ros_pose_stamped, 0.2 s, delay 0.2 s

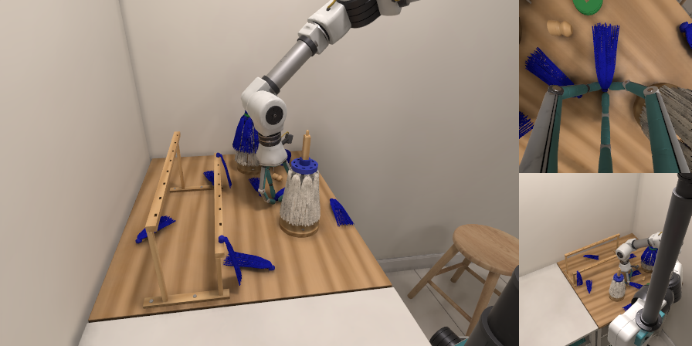R 427 -518 13, -15 -8 -99, 5 100 -8, 14, tips 0 -15 199, 11 7 199, -10 6 199. Base. Camera 760 143 518, -34 -80 -49, -92 38 1
pose: {position: {x: 0.4265, y: -0.5182, z: 0.0128}, orientation: {x: -0.028, y: -0.996, z: 0.040, w: 0.076}}
gripper: {position: 0.0138}
thumb: {thumb_x: 0.0000, thumb_y: -0.0148, thumb_z: 0.1994}
index: {index_x: 0.0113, index_y: 0.0065, index_z: 0.1991}
middle: {middle_x: -0.0104, middle_y: 0.0060, middle_z: 0.1987}
base: {forward: 0.0000, left: 0.0000, turn_left: 0.000}

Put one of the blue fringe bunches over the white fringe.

pose: {position: {x: 0.4262, y: -0.5183, z: 0.0128}, orientation: {x: -0.028, y: -0.996, z: 0.040, w: 0.076}}
gripper: {position: 0.0000}
thumb: {thumb_x: 0.0000, thumb_y: -0.0069, thumb_z: 0.1969}
index: {index_x: -0.0001, index_y: -0.0002, index_z: 0.1952}
middle: {middle_x: 0.0000, middle_y: -0.0003, middle_z: 0.1954}
base: {forward: -0.0001, left: -0.0001, turn_left: 0.000}
